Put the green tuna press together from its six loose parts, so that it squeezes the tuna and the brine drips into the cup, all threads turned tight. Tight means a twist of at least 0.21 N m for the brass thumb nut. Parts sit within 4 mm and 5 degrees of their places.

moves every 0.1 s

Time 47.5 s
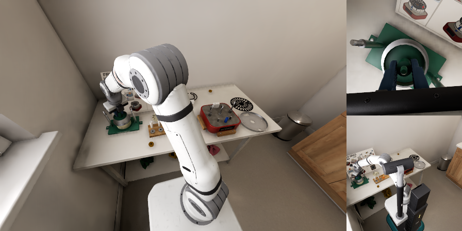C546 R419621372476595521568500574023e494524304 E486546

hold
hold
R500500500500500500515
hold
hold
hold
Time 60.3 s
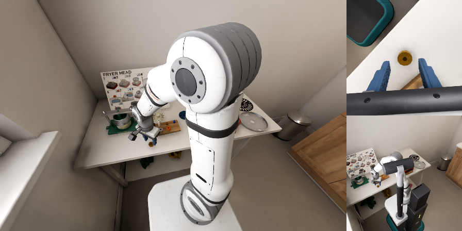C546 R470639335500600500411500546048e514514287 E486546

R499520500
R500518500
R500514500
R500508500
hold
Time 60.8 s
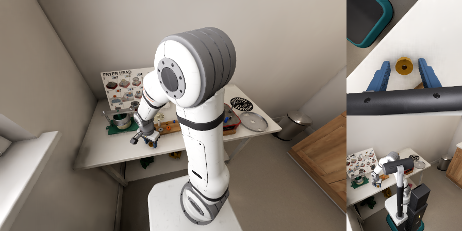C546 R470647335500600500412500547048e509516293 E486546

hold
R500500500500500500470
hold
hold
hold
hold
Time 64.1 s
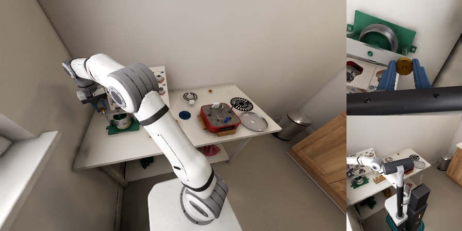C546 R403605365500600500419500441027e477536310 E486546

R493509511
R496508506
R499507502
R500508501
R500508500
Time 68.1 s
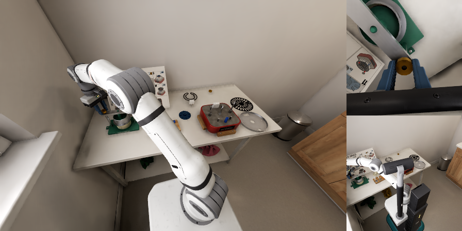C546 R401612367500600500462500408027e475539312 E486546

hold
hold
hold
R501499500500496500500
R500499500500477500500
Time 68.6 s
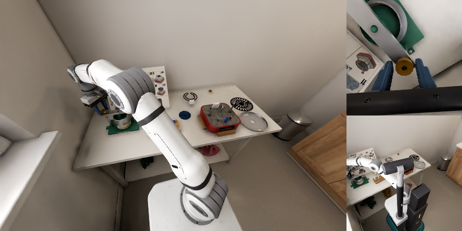C546 R401612368500600500467500406038e475539312 E486546

R500499500500455500500
R500500500500443500500
R500500500500440500500
R500500500500440500500
R500500500500440500500
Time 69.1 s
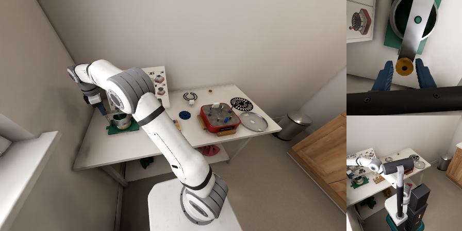C546 R401612368500600500562500421038e474539312 E486546

R500500499500440500500
R500499500500441500500
R500499500500441500500
R501500500500440500500
R501500500500440500500
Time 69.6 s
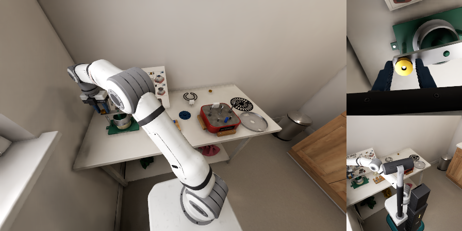C546 R401612368500600500599500515038e475539312 E486546

R500500500500440500500
R500500500500440500500
R500500500500440500500
R500499500500440500500
R500500500500441500500
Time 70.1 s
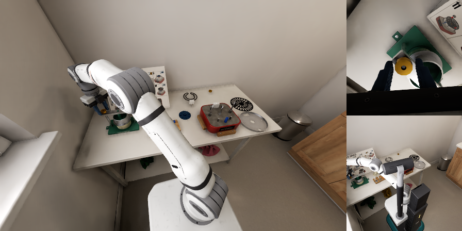C546 R401612368500600500535500594038e475539312 E486546

R500500499500441500500
R500500499500440500500
R500499500500440500500
R500500500500440500500
R500500500500440500500
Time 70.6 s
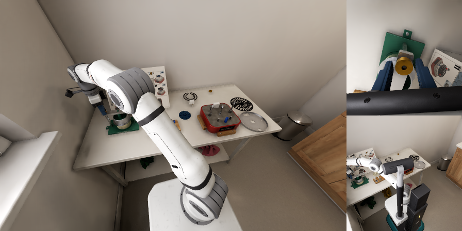C546 R401612367500600500436500577038e474539312 E486546

R500500500500440500500
R500500500500440500500
R500500500500441501500
R500500500500441501500
R501499500500444500480
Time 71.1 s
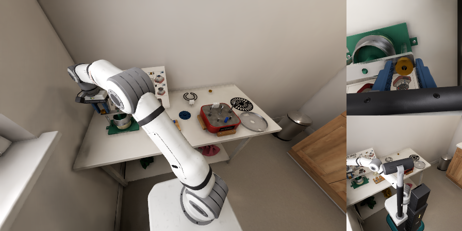C546 R401612368500600500401500483038e474539312 E486546

R500500500501463500500
hold
R500499500500498500500
hold
hold
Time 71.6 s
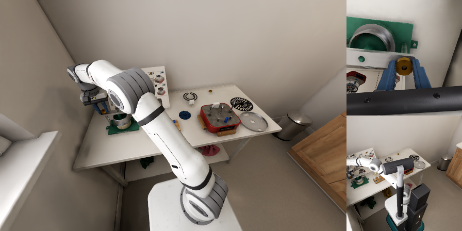C546 R401612368500600500408500461027e474539312 E486546

R501499500500504500500
R501499500500523500500
R501499500500545500500
R501499500500557500500
R501499500500560500500
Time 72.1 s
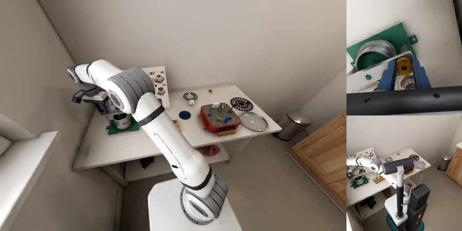C546 R401612368500600500403500522027e475539312 E486546

R500499500500560500500
R500499500500560500500
R500499500500560500500
R500499500500560500500
R500499500500560500500
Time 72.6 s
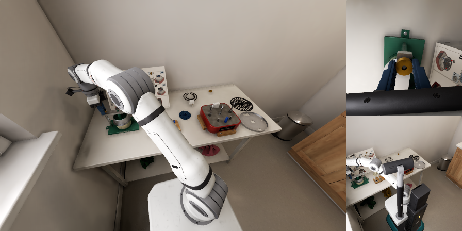C546 R401612368500600500472500596027e474539312 E486546

R500499500500560500500
R500499500500560500500
R500499500500560500500
R500499500500559500500
R500499500500559500500
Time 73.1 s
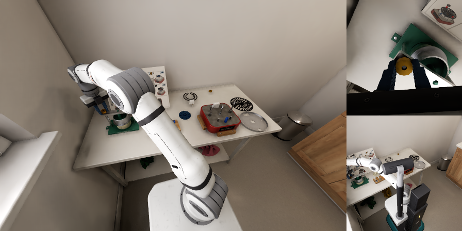C546 R401612367500600500570500572027e475539312 E486546

R500499500500560500500
R500499500500560500500
R500499500500560500500
R500499501500560500500
R501499501500560500500
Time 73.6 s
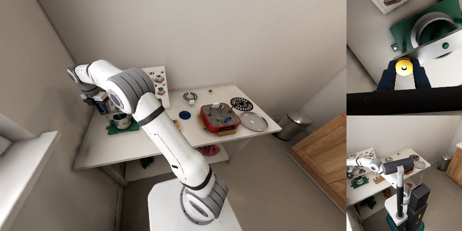C546 R401612367500600500597500474027e474539312 E486546

R501499501500560500500
R501499501500560500500
R501499500500560500500
R501499500500560500500
R501499500500560500500
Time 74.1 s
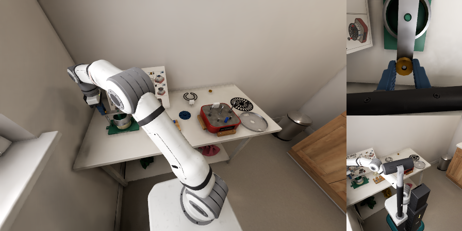C546 R401612367500600501525501403027e475539312 E486546

R501499500500560500500
R501499500500556500500
R501499500500536500500
R501499500500515500500
hold
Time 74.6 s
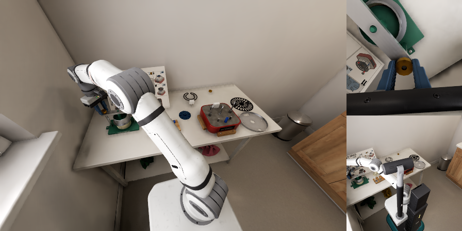C546 R401612367500600501462500408027e475539312 E486546

hold
R501499500500499500511
hold
hold
hold
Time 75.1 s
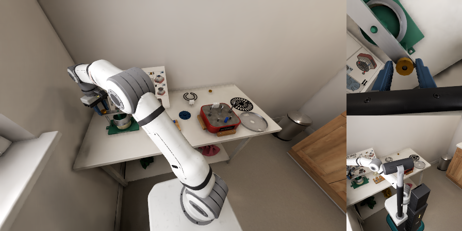C546 R401612368500600501462500407038e474539312 E486546

R500500500500496500500
R500500500500477500500
R500500500500455500500
R500500499500443500500
R500500499500440500500
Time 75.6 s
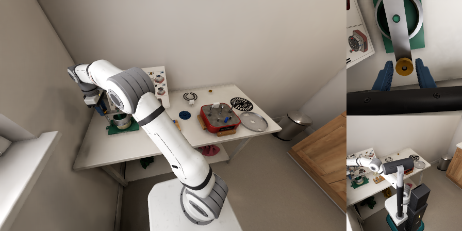C546 R401612367500600501524501403038e475539312 E486546

R500500500500440500500
R500500500500440500500
R500500500500440500500
R500499500500440500500
R500499500500441500500
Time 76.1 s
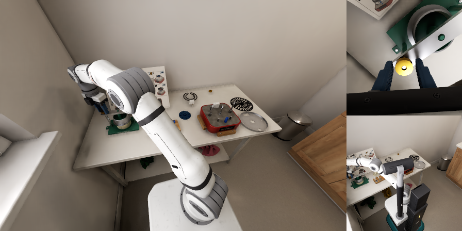C546 R401612368500600501596501473038e475539312 E486546

R500500500500441500500
R500500500500440500500
R500500500500440500500
R500500500500440500500
R501500500500440500500
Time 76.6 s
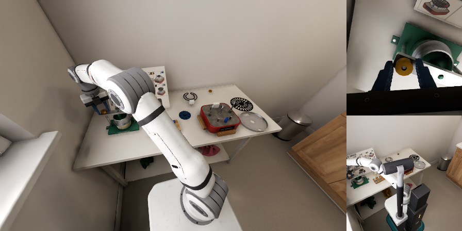C546 R401612368499600500571500571038e475539312 E486546

R501499500500440500500
R500499500500441500500
R500500500500441500500
R500500500500440500500
R500500500501440500500
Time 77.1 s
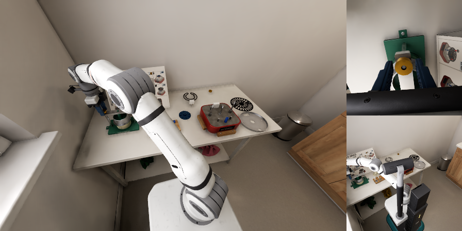C546 R401612368500600500473500596038e474539312 E486546

R500500499501440500500
R500500499500440500500
R500499500500440500500
R500500500500440500500
R500500500500440500500
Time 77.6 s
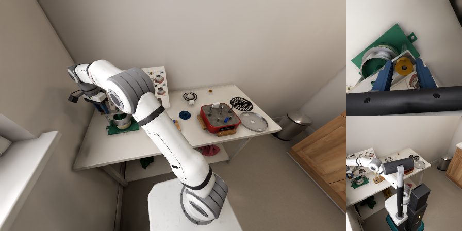C546 R401612367500600500403500524038e474539312 E486546

R500500500500441500500
R500500500500445500480
R501499500500464500500
R500499500500485500500
hold
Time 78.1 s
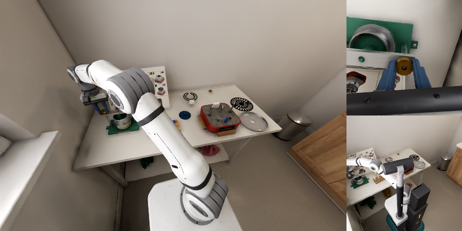C546 R401612368500600500408500461027e474539312 E486546

hold
hold
R501500500500504500500
R501500500500523500500
R501500500500545500500
R501500500500558500500
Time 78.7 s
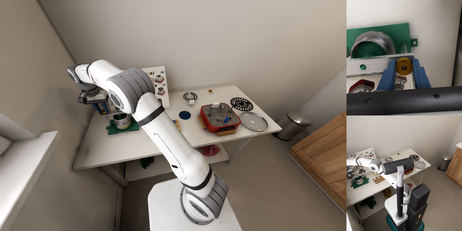C546 R401612368500600500400500491027e474539312 E486546

R500500500500560500500
R500500500500560500500
R500500500500560500500
R500500500500560500500
R500500500500560500500
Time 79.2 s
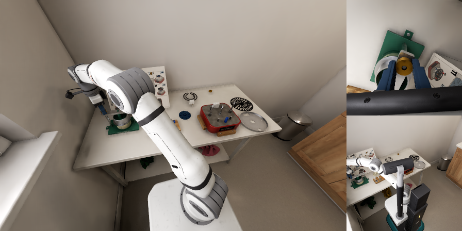C546 R401612368500600500444500583027e474539312 E486546

R500500500500560500500
R500500500500559500500
R500500500500559500500
R500500500500560500500
R500500500500560499500
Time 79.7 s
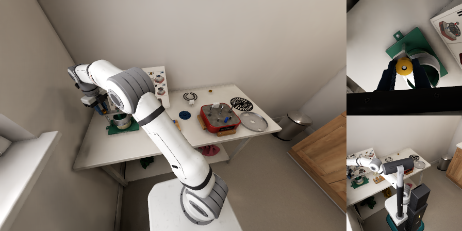C546 R401612367500600500544500590027e475539312 E486546

R500500500500560499500
R500500500500560500500
R500500500500560500500
R500500500500560500500
R501500500500560500500
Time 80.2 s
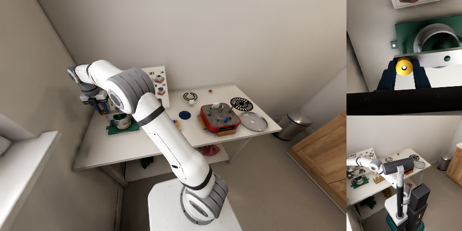C546 R401612367500600500600500506027e474539312 E486546

R501500500500560500500
R501500500500560500500
R501500500500560500500
R501500500500560500500
R501500500500560500500
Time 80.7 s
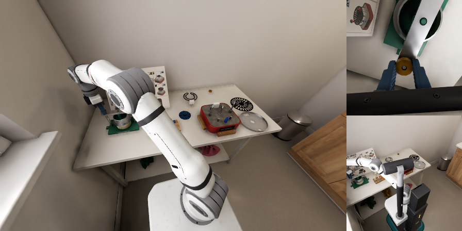C546 R401612367500600500554501416027e475539312 E486546

R501500500500560500500
R501500500500559500500
R501500500500556500500
R501500500500537500500
hold
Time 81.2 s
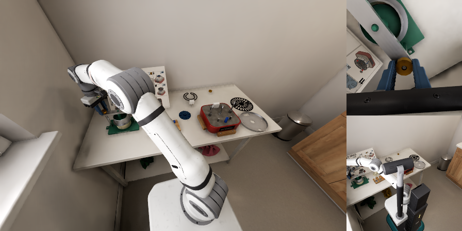C546 R401612367500600501464500407027e475539312 E486546

hold
hold
R501500500500500500511
hold
hold
hold
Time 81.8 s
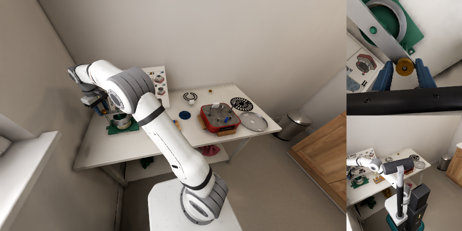C546 R402612368500600500462500408038e474539312 E486546

hold
hold
R500499500500487500500
R500499500500465500500
R500500500500447500500
R500500500500441500500
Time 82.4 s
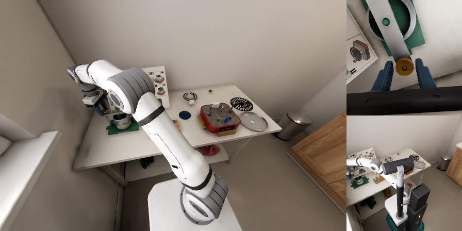C546 R401612368500600501503501400038e475539312 E486546

R500500500500440500500
R500500500500440500500
R500500500500440500500
R500500500500440500500
R500499500500440500500
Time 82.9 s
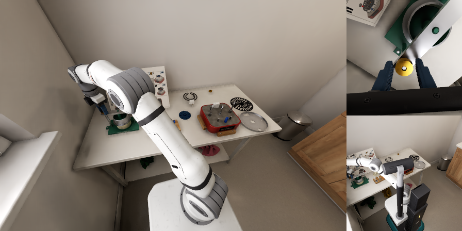C546 R401612368500600501589501454038e475539312 E486546

R500499499500441500500
R500500499500441500500
R500500500500440500500
R500500500500440500500
R500500500500440500500
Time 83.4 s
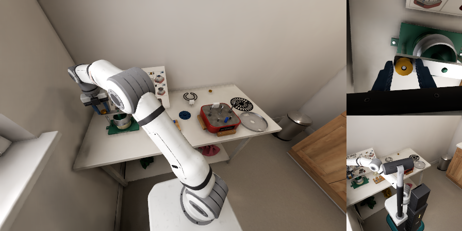C546 R401612368499600500584500554038e475539312 E486546

R500500500500440500500
R500499500500440500500
R500500500500441500500
R500500500500441500500
R500500500500440500500
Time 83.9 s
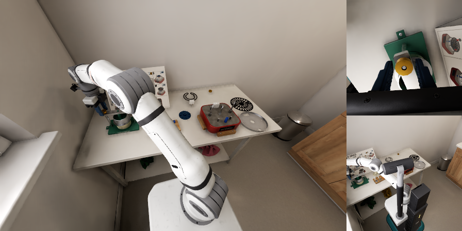C546 R401612368500600500495500600038e474539312 E486546

R501500500500440500500
R501500500501440500500
R500500500501440500500
R500499499500440500500
R500499500500440500500
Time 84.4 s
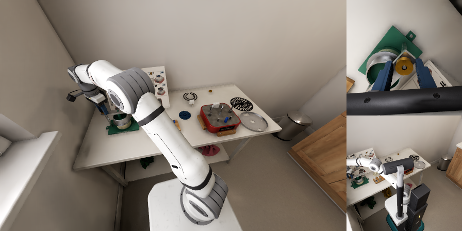C546 R401612368500600500410500544038e474539312 E486546

R500500500500440500500
R500500500500441500500
R500500500500453500480
R500500500500475500500
hold
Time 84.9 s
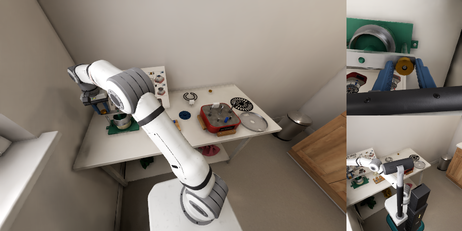C546 R401612368500600500408500462033e474539312 E486546

hold
hold
hold
R501499500500513500500
R501500500500535500500
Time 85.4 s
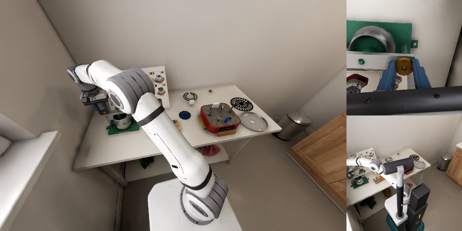C546 R401612368500600500404500473027e474539312 E486546

R501500500500553500500
R501500500500559500500
R500500500500560500500
R500500500500560500500
R500500500500560500500
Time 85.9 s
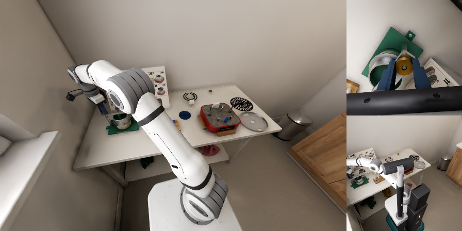C546 R401612368500600500428500569027e474539312 E486546

R500500500500560500500
R500500500500560500500
R500500500500560500500
R500500500500560500500
R500500500500560500500
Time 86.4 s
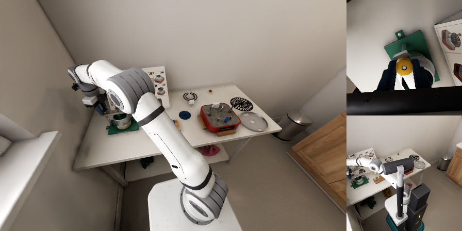C546 R401613367500600500525500597027e474539312 E486546

R500500500500559500500
R500500500500559500500
R500500500500560500500
R500500500500560500500
R500500500500560500500
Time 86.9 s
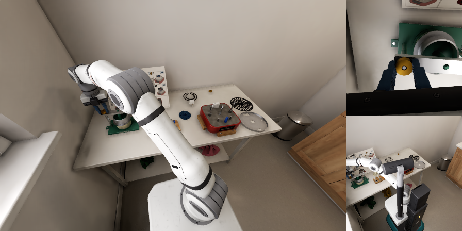C546 R401613367500600500596500527027e474539312 E486546

R500500500500560500500
R500500500500560500500
R501500500500560500500
R501500500500560500500
R501500500500560500500
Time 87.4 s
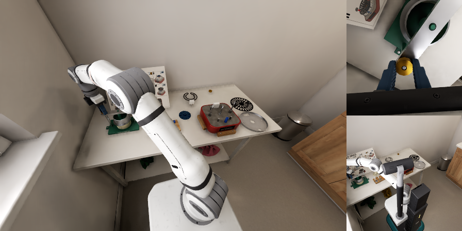C546 R401613367500600501570501429027e475539312 E486546

R501500500500560500500
R501500500500560500500
R501500500500560500500
R501500500500560500500
R501500500500547500511
